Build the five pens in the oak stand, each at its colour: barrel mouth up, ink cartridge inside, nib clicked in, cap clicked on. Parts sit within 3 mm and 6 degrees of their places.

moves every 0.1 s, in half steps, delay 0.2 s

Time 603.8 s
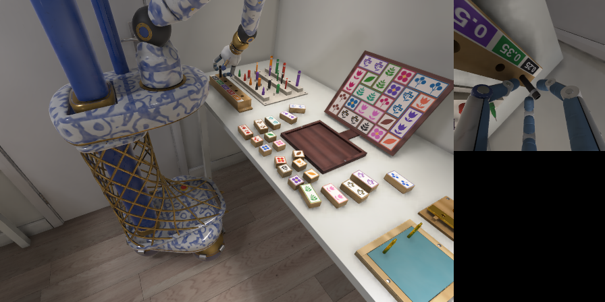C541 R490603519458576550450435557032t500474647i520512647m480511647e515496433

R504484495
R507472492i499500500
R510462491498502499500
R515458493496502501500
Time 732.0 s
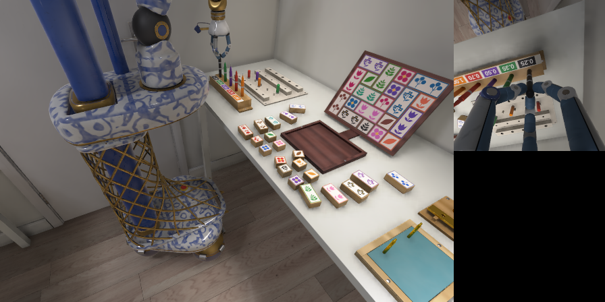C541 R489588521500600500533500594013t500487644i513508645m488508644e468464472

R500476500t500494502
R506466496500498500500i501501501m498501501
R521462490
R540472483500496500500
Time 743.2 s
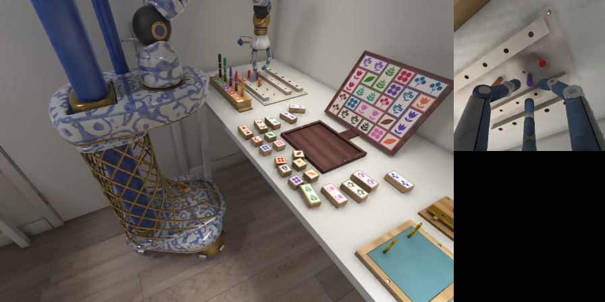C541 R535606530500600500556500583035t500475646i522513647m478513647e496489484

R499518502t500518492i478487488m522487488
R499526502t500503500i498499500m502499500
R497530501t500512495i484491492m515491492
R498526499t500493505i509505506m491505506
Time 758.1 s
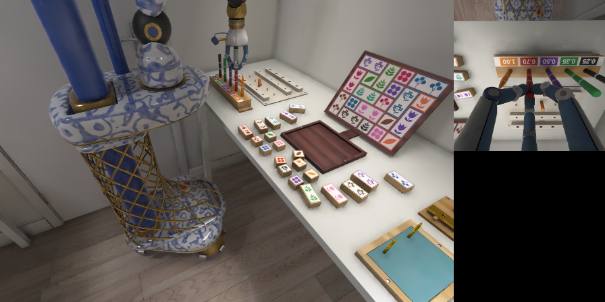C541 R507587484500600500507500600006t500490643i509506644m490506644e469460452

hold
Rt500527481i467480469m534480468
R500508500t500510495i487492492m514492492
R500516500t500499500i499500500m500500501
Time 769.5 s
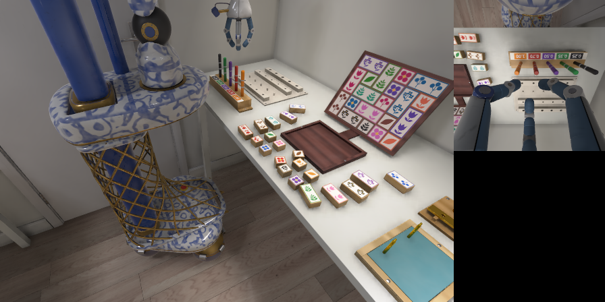C541 R509564479500600500507500600035t500475647i522513647m478513646e451455446

hold
hold
hold
hold
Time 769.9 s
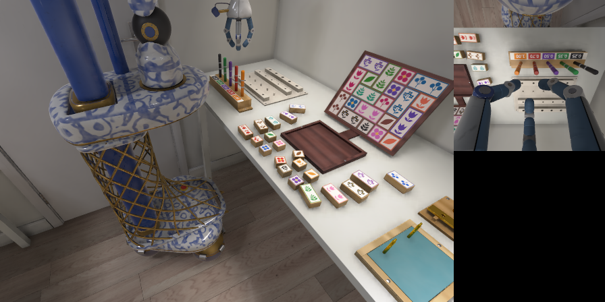C541 R509564479500600500507500600035t500475647i522513647m478513646e451455446

done
